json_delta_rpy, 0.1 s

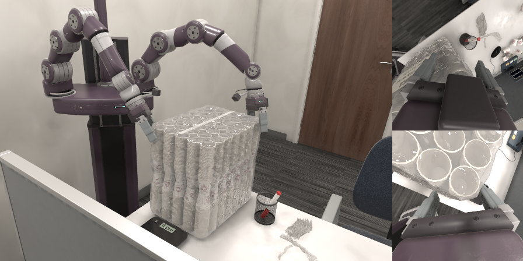R 443 210 332, 36 46 -81, 93 -19 30, 94. L 391 621 326, 29 10 -95, 95 8 30, 94. Camera 1503 175 827, -90 16 -41, 16 99 3

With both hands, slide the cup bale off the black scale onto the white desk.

{"right": {"position": {"x": -2.1, "y": 2.2, "z": 0.0}}, "left": {"position": {"x": -1.6, "y": 2.2, "z": -0.1}}}
